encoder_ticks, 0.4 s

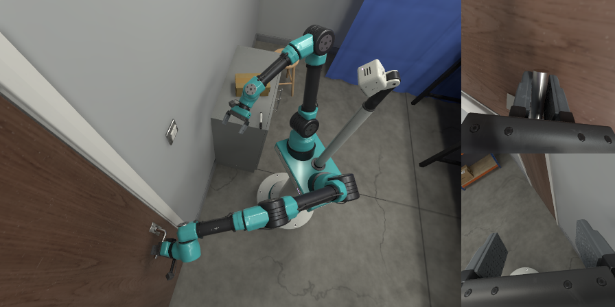R joints -4 -6 125 46 20 107, 464 -238 366, 69 50 -52, 55 -83 -8, 94. L joints -6 65 39 6 21 53, 984 175 214, 81 -31 -50, 42 -30 86, 19. Camera 705 349 1320, -17 -42 -89, -94 35 1
2004,1980,3469,2568,2275,3263,94,1982,2787,2496,2115,2285,2646,19

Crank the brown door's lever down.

2004,1979,3469,2568,2276,3262,94,2001,2824,2393,2249,2418,2655,0
